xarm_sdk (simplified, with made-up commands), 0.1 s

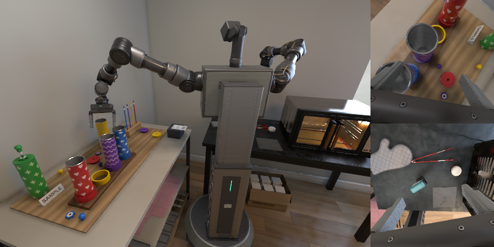R 564 -385 1185, 0 0 -100, 0 -100 0, 110. L -72 743 1107, -46 -7 -89, -16 99 0, 110. Base. Camera -940 254 1532, 90 2 -43, 2 -100 0
right.set_servo_cartesian([563.6, -385.4, 1185.1, 179.9, 0.0, 0.0])
right.set_gripper_position(850)
left.set_servo_cartesian([-71.7, 743.2, 1107.3, 179.8, -27.6, -170.6])
left.set_gripper_position(850)
base.move(0.0, 0.0, 0.0)

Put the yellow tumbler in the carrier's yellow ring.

right.set_servo_cartesian([563.9, -386.3, 1184.7, 180.0, 0.0, 0.0])
left.set_servo_cartesian([-22.6, 772.7, 1106.0, 179.5, -28.0, -176.5])
base.move(-0.1, 0.0, 0.0)
